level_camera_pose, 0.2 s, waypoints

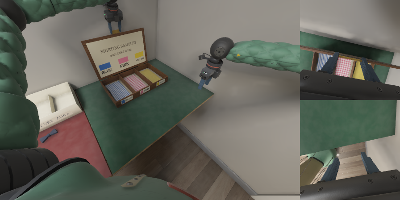R 315 408 483, 0 100 0, 79 0 61, 59. L -256 244 909, -16 97 20, 79 0 61, 60. Base. Head 13 48. Camera 1440, 0 75 67, 100 0 0
R579602371500600500579500561059 L436561477484597520579500561060 B500500500 E500500

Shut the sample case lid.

L438561474484596521579500561050
